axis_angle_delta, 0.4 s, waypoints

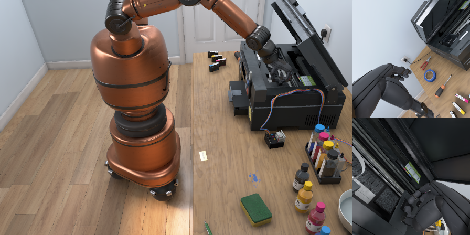R 678 -354 193, -1 -9 -100, 99 -14 0, 2, tips 14 26 91, 16 46 92, 5 37 56, -8 35 50. L 468 180 427, 0 0 -100, -100 0 0, 81, tips 13 10 103, 18 -89 104, 3 -89 105, -11 -90 102. Camera 352 -1403 855, -8 79 -61, 100 4 -7

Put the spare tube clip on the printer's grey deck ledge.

right position: 0.0 0.0 -0.3; gripper: 0.0; thumb: 0.1 0.4 -0.1; index: 0.1 -0.3 -0.2; middle: 0.0 0.0 0.0; ring: 0.0 0.0 0.0
left position: 0.0 0.0 0.0
